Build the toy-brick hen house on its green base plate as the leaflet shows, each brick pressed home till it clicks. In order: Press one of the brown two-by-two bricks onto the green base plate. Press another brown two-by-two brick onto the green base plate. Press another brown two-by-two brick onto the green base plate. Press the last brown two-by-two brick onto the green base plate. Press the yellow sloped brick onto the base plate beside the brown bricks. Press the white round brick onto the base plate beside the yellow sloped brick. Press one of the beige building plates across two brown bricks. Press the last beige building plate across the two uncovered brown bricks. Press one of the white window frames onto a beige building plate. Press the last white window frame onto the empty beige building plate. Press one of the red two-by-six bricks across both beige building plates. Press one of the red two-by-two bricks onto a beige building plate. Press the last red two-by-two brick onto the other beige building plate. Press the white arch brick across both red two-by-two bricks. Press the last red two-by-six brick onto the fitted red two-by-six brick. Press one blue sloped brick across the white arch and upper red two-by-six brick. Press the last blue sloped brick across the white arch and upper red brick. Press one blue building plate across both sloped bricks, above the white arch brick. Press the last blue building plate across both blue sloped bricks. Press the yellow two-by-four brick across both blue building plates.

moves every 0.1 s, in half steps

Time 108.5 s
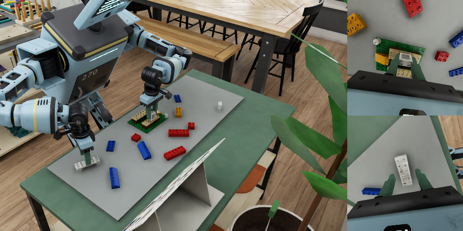C537 R419724467500600500446500584055e344657456 L481719537499600500439500421031e514676605

L500514500
L500520502
L500526502
L500528502
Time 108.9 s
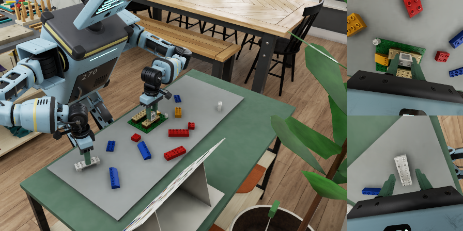C537 R419724467500600500446500584055e344657456 L481720537500600499439499421031e514677606

L500526500
L500518500
L500512500
L500510500
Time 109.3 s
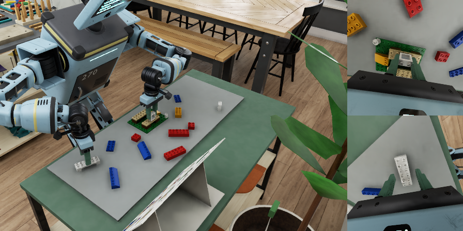C537 R419724467500600500446500584055e344657456 L481720537499600500439499421031e514677605

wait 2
L500512500
L500518500
L500526500e500506504
L500534502
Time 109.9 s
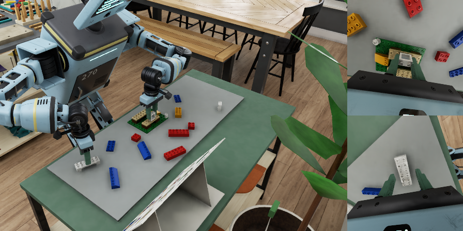C537 R419723467500600499446500584055e344657456 L481720537500600499439499421031e514676605

L500536502
hold
L500524500
L500514500
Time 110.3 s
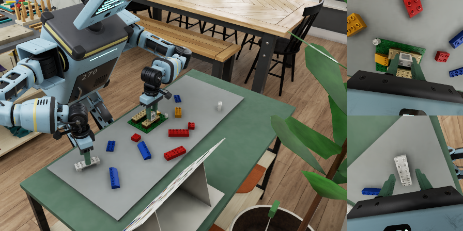C537 R419724467500600500446500584055e344657456 L481720537500600499439499421031e514676606

L500512500
hold
hold
hold
L500512502502500502513
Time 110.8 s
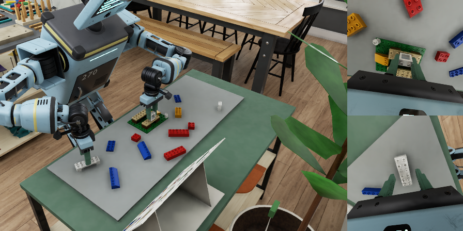C537 R419724467500600500446500584055e344657456 L481720537499600500439499421033e514676605

hold
L500506500500500500500
hold
L500496500
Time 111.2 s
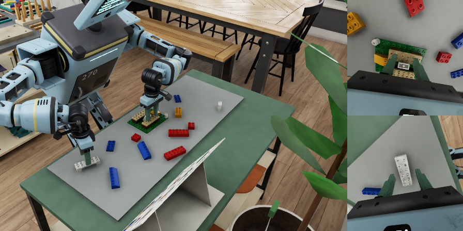C537 R419724467500600500446500584055e344657456 L481721537499600500439500421044e514677606

L500486498
L500474498
L500466500
L500464500e506466498
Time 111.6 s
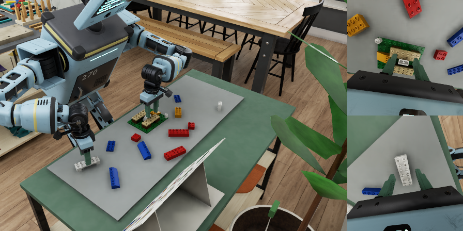C537 R419724467500600500446500584055e344657456 L481716537499600500439500421044e515675605

L500472500e508460499
L502484500e506470500
L500494500e502488500
hold
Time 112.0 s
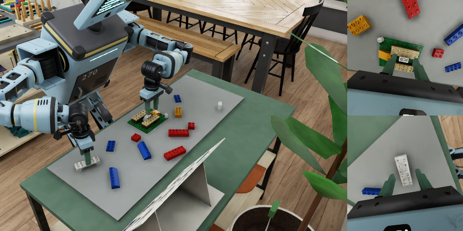C537 R419724467500600500446500584055e344657456 L481712537499600500439500421044e516669605

hold
L500502500500500500469
hold
hold
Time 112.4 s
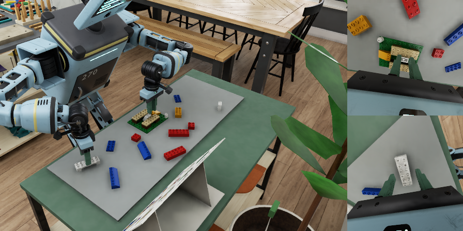C537 R419724467500600500446500584055e344657456 L481712537499600500439500421014e516669605

hold
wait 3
L502502498
L502510498
L500522498
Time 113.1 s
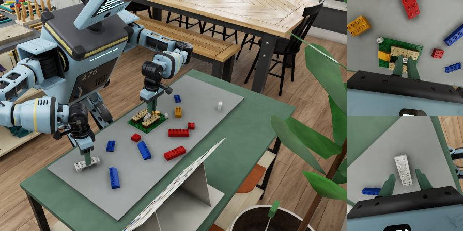C537 R419724467500600500446500584055e344657456 L481713536499600500439500421013e516669605

L500528500
L500528500
L500520500
hold
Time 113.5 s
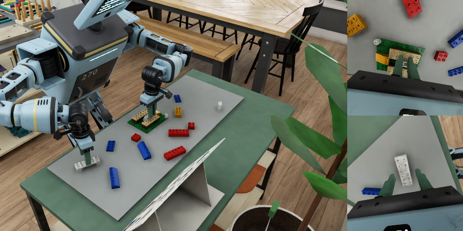C537 R419724467500600500446500584055e344657456 L481719536499600500439500421013e515672605

L500492500
L500474500
L500470500
hold
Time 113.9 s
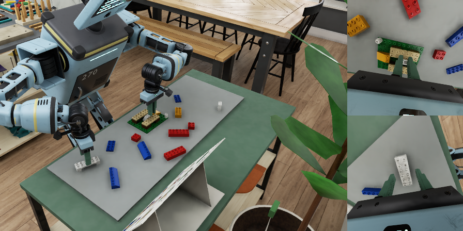C537 R419724467500600500446500584055e344657456 L481715536499600500439499421013e515670605

hold
hold
hold
L500508500
L500518500
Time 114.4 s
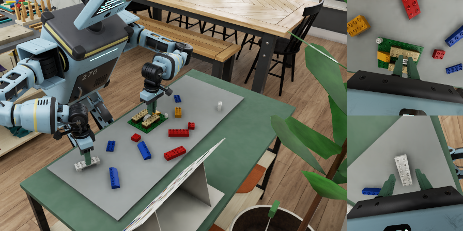C537 R419724467500600500446500584055e344657456 L481715536499600500439500421013e515670605

L500526500
L500526500
L500516500
L500502500
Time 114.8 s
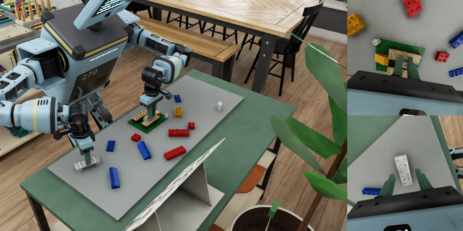C537 R419724467500600500446500584055e344657456 L481720536499600500439500421013e515673605

L500480500
L500462500
L500470500
hold
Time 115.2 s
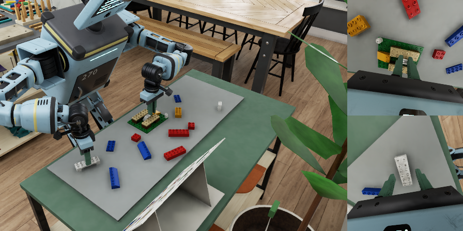C537 R419724467500600500446500584055e344657456 L481714536499600500439500421013e515670605

hold
hold
L494502504493500492540e502492502
L489504509487500485540
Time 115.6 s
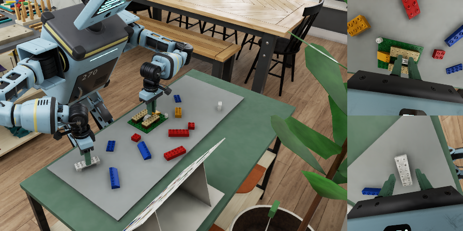C537 R419724467500600500446500584055e344657456 L480715537503600497439500421024e516670605

L481508515480500473537
L475510520475498466500
L472510522471500462500
L472508522471500462500
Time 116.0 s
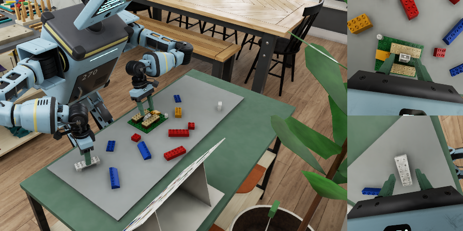C537 R419724467500600500446500584055e344657456 L475717541528594479439500421054e516670606

L475504518478500470500e492496481
L483502511484500479500e494484480
L492500505491500491500e497484488
hold
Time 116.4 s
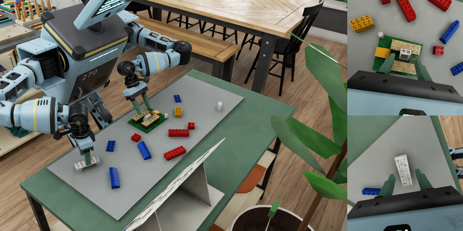C537 R419724467500600500446500584055e344657456 L472717543540587469440499420054e515668602

hold
hold
hold
L504512498
L510524495
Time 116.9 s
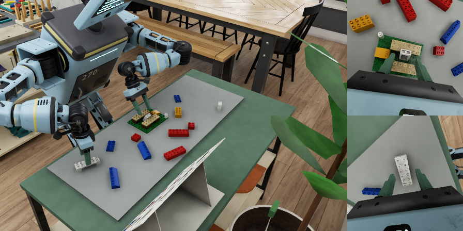C537 R419724467500600500446500584055e344657456 L473719543539587470440500420054e515668603

L514528493
L513526491500500498500
L510520493
L504514496500500500460
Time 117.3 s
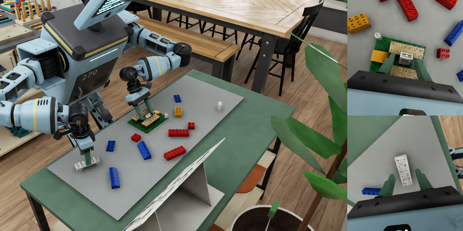C537 R419724467500600500446500584055e344657456 L475724541540586470440500420053e515671604

L502506498500500500460
L502502500500500500460
L500500500500500500469
L500498500
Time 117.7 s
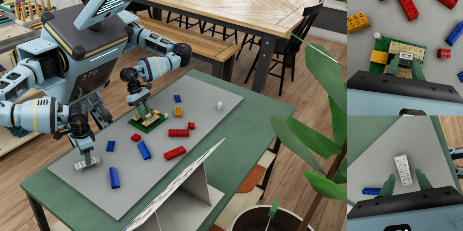C537 R419724467500600500446500584055e344657456 L475724541540587470440500420031e515671604

L500490500
L500480500
L502470504500498502500e504476502
L505464508502496506500
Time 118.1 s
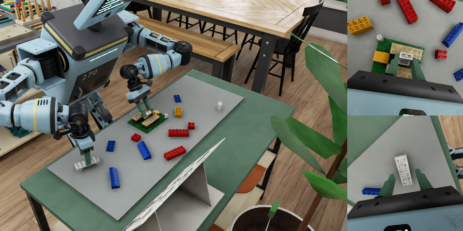C537 R419724467500600500446500584055e344657456 L476719542539587470440500420031e515669604

L509466519507494515500
L517474533510488525500
L526486550513480537500
L531496562518476547500
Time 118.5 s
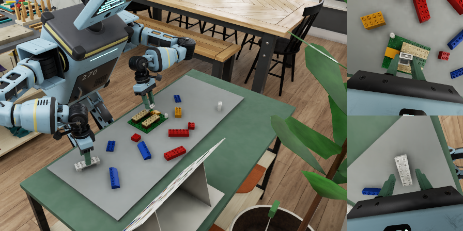C537 R419724467500600500446500584055e344657456 L480715550522596481450494413031e519667614

L533502570520474553500
L534506572522472554500
L534516574522470556500e506516604
L534524572520472557500
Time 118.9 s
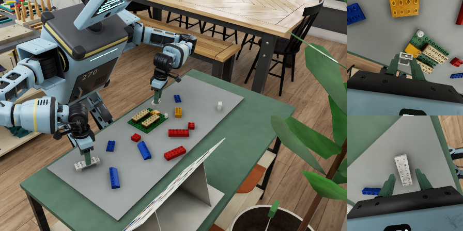C537 R419724467500600500446500584055e344657456 L487717566483598497473492404031e522671637

L533532568520474553500
L529540562520476547500
L524544550515480539500
L519542537510484531500
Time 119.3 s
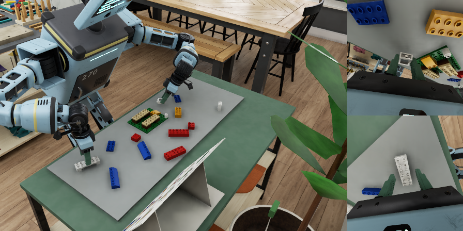C537 R419724467500600500446500584055e344657456 L493725578452587502491497400031e520677653

L512536525508490519500
L507528515505494510500
L502520506502498504500
L500514500
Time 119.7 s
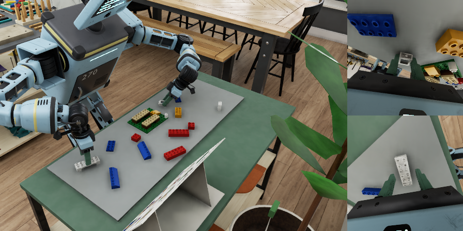C537 R419724467500600500446500584055e344657456 L494731581445584503495500400031e519680656

hold
hold
L500504500500500500500
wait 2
L500504500500500500523
hold
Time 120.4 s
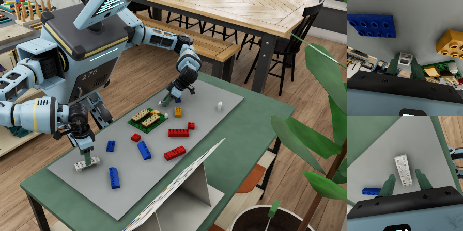C537 R419724467500600500446500584055e344657456 L494731581445583503495500400040e519680656

hold
hold
L498496500500500496500
L500492500499500492500
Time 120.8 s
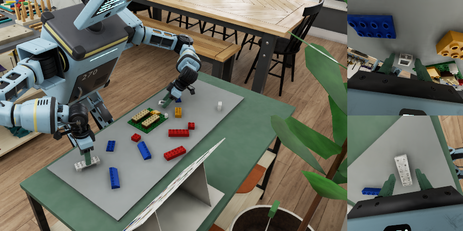C537 R419724467500600500446500584055e344657456 L494731581446584503495500400054e519680656

L500490500499500484500
L500490498498500476500
L498492500497500466500
L498492500497500458500
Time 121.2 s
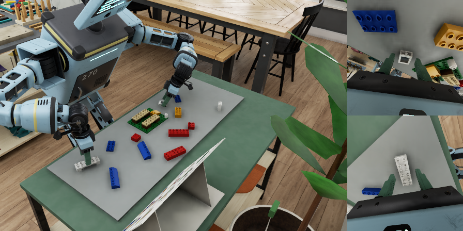C537 R419724467500600500446500584055e344657456 L494729580461592502495500400054e519677656

L498492500497500454500
L498494500498500450500e509480481
L498494500498500446500
L498492500498500442500
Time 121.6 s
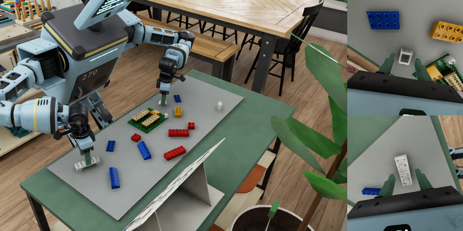C537 R419724467500600500446500584055e344657456 L493728581497600500495500400054e521674653

L496494500498500442500
L496496498496500444500e505502435
L498496498496500448500e507488429
L498496500498500450500e506478417
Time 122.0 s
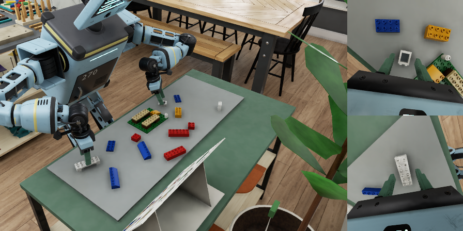C537 R419724467500600500446500584055e344657456 L493727581538593498495500400054e522673640

L498498500499500456500e501472414
L498500500497500462500e496484424
L498502500498500472500e491496440
L498506500499500482500e493494454
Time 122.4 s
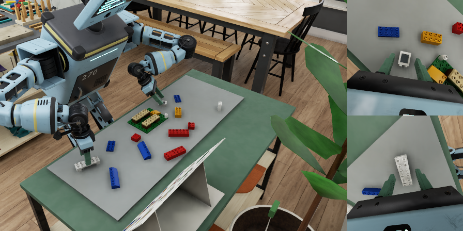C537 R419724467500600500446500584055e344657456 L492727581562578497495500400054e521670624

L500506500501500490500
L500504500502500496500e497496486
Le500494496
hold
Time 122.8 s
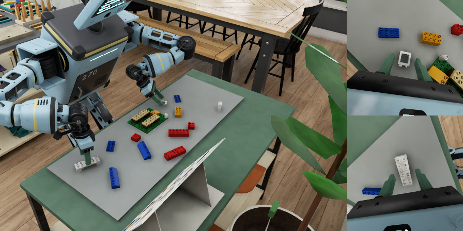C537 R419724467500600500446500584055e344657456 L492727581566575497495500400054e521668620

hold
hold
L506508500
L512518501
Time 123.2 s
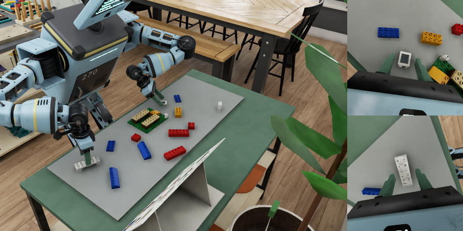C537 R419724467500600500446500584055e344657456 L493729581566575497495500400054e521668620

L512518501
L508514501500500500460
L504506500500500500460
L502502500500500500460
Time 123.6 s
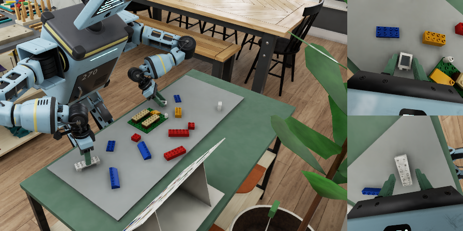C537 R419724467500600500446500584055e344657456 L494731581566575497495500400033e521669622

L500500500500500500460
L500500500
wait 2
L500494500
L500490500500500504500
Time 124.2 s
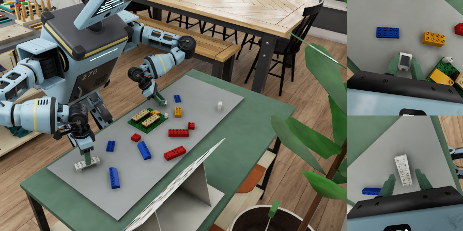C537 R419724467500600500446500584055e344657456 L494730581565576497495500400031e521669622

L500488500499500512500
L500490500500500522500
L500492500503500534500e513470559
L500492502503500544500e510470575
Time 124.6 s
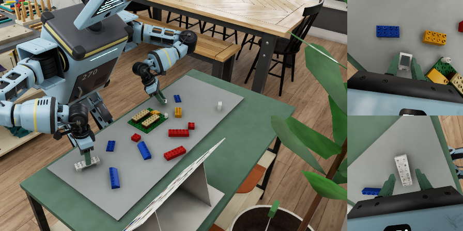C537 R419724467500600500446500584055e344657456 L494728581550587498495500400031e523665630

L500492500504500554500e507474588
L500494500505500562500e501482590
L500494500503500566500
L498496500503500570500
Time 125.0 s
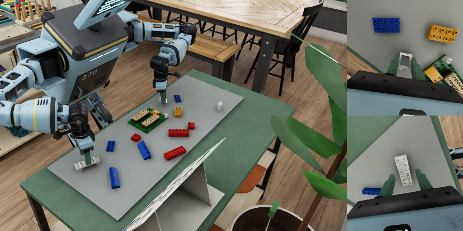C537 R419724467500600500446500584055e344657456 L494727581506600500495500400031e523661648

L496498502503500572500
L496498500503500570500
L496500500503500568500
L496502500505500564500
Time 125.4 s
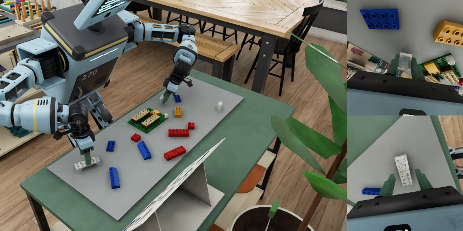C537 R419724467500600500446500584055e344657456 L494726581456590502495500400031e521665656

L494504500504500558500
L494506500504500550500
L496508500501500538500e499522486
L498508500502500528500
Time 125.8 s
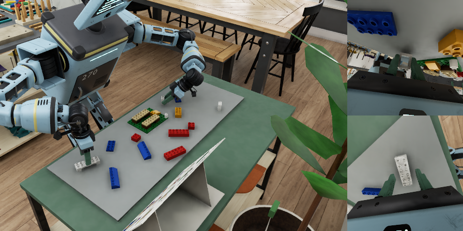C537 R419724467500600500446500584055e344657456 L493728581429570503495500400031e521672654

L498510500501500516500
L498510502
L500508502500500502500
hold
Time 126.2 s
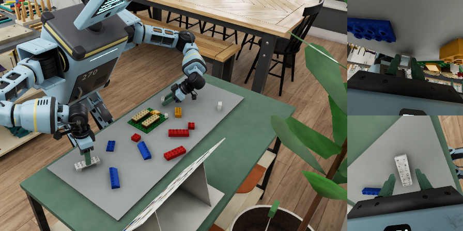C537 R419724467500600500446500584055e344657456 L493729581425566503495500400031e521674652

hold
hold
L500500500500500500523
hold
hold
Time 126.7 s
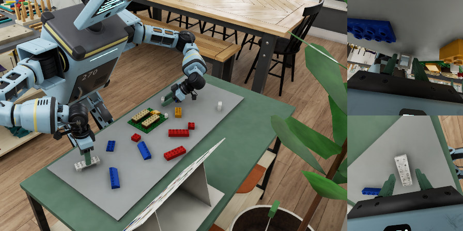C537 R419724467500600500446500584055e344657456 L493729581425566504495500400049e521674652

hold
L500498500500500496500
L500494500499500488500
L500490500498500478500
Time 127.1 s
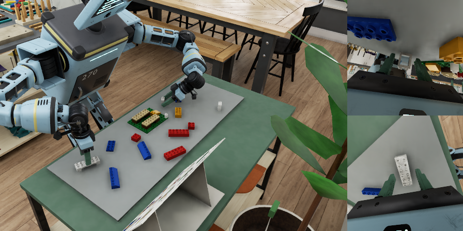C537 R419724467500600500446500584055e344657456 L493729581427569503495500400054e521673653

L500486500500500468500
L500482500499500458500
L500478500496500450500
L500476500496500446500
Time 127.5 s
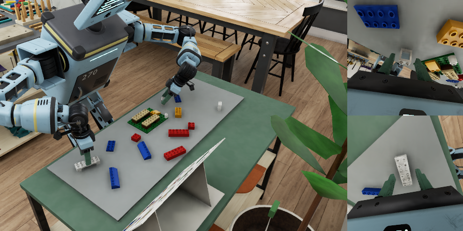C537 R419724467500600500446500584055e344657456 L493725581451587502495500400054e521666656

L500474500498500446500
L502476498498500448500e505460488
L502480498496500452500e505464482
L500484500497500462500
